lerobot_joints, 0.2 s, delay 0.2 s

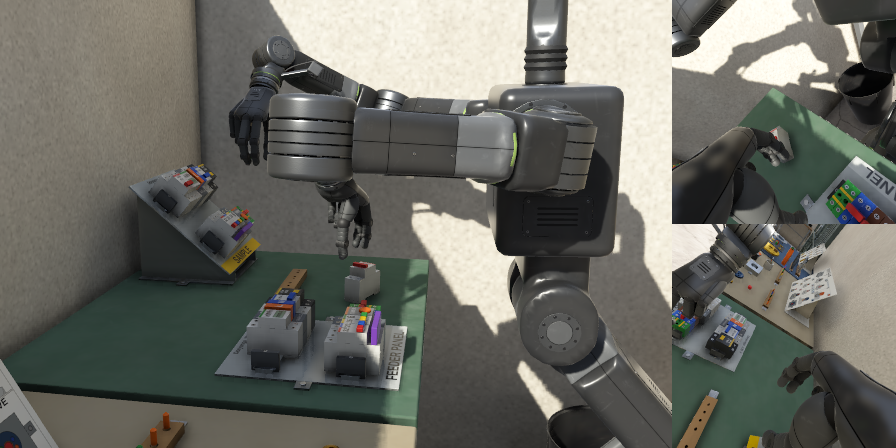R joints 90 40 -63 78 107 -87 -39, 523 -166 283, 0 0 -100, 17 99 0, 52, tips 15 13 124, 24 80 125, 6 81 125, -10 40 66, -22 39 59. L joints 98 35 -98 119 108 -50 -27, 310 -1 153, 0 1 -100, 25 97 0, 63, tips 15 -8 124, 23 -86 125, 6 -86 125, -10 -41 66, -21 -39 60. Torso joints 295. Base. Camera 160 1099 458, 16 -96 -23, -99 -16 1
{"right_j1.pos": 90.1, "right_j2.pos": 39.8, "right_j3.pos": -62.8, "right_j4.pos": 78.5, "right_j5.pos": 107.1, "right_j6.pos": -86.5, "right_j7.pos": -38.8, "right_grip.pos": 55, "right_thumb_x.pos": 15.2, "right_thumb_y.pos": 12.9, "right_thumb_z.pos": 124.0, "right_index_x.pos": 23.7, "right_index_y.pos": 80.1, "right_index_z.pos": 125.2, "right_middle_x.pos": 6.4, "right_middle_y.pos": 80.5, "right_middle_z.pos": 124.9, "right_ring_x.pos": -10.3, "right_ring_y.pos": 40.2, "right_ring_z.pos": 66.0, "right_little_x.pos": -21.5, "right_little_y.pos": 39.1, "right_little_z.pos": 59.5, "left_j1.pos": 98.5, "left_j2.pos": 34.6, "left_j3.pos": -98.2, "left_j4.pos": 119.5, "left_j5.pos": 108.3, "left_j6.pos": -49.6, "left_j7.pos": -26.9, "left_grip.pos": 65, "left_thumb_x.pos": 15.2, "left_thumb_y.pos": -8.2, "left_thumb_z.pos": 124.4, "left_index_x.pos": 23.4, "left_index_y.pos": -85.8, "left_index_z.pos": 125.4, "left_middle_x.pos": 5.8, "left_middle_y.pos": -86.2, "left_middle_z.pos": 125.1, "left_ring_x.pos": -9.8, "left_ring_y.pos": -40.7, "left_ring_z.pos": 66.3, "left_little_x.pos": -21.3, "left_little_y.pos": -38.6, "left_little_z.pos": 59.8, "t1.pos": 295.4, "forward.pos": 0.0, "left.pos": 0.0, "turn_left.pos": 0.0}

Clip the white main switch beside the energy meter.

{"right_j1.pos": 90.1, "right_j2.pos": 39.9, "right_j3.pos": -62.7, "right_j4.pos": 78.6, "right_j5.pos": 107.1, "right_j6.pos": -86.4, "right_j7.pos": -38.8, "right_grip.pos": 55, "right_thumb_x.pos": 15.4, "right_thumb_y.pos": 12.6, "right_thumb_z.pos": 124.0, "right_index_x.pos": 23.7, "right_index_y.pos": 79.9, "right_index_z.pos": 125.2, "right_middle_x.pos": 6.4, "right_middle_y.pos": 80.7, "right_middle_z.pos": 124.9, "right_ring_x.pos": -10.3, "right_ring_y.pos": 40.2, "right_ring_z.pos": 65.5, "right_little_x.pos": -20.8, "right_little_y.pos": 38.4, "right_little_z.pos": 58.9, "left_j1.pos": 93.9, "left_j2.pos": 12.3, "left_j3.pos": -99.2, "left_j4.pos": 103.7, "left_j5.pos": 105.3, "left_j6.pos": -46.6, "left_j7.pos": -26.7, "left_grip.pos": 65, "left_thumb_x.pos": 15.4, "left_thumb_y.pos": -7.9, "left_thumb_z.pos": 124.4, "left_index_x.pos": 23.4, "left_index_y.pos": -85.6, "left_index_z.pos": 125.4, "left_middle_x.pos": 5.9, "left_middle_y.pos": -86.0, "left_middle_z.pos": 125.0, "left_ring_x.pos": -9.8, "left_ring_y.pos": -40.7, "left_ring_z.pos": 65.7, "left_little_x.pos": -21.1, "left_little_y.pos": -38.5, "left_little_z.pos": 59.8, "t1.pos": 296.3, "forward.pos": 0.0, "left.pos": -0.1, "turn_left.pos": 0.0}
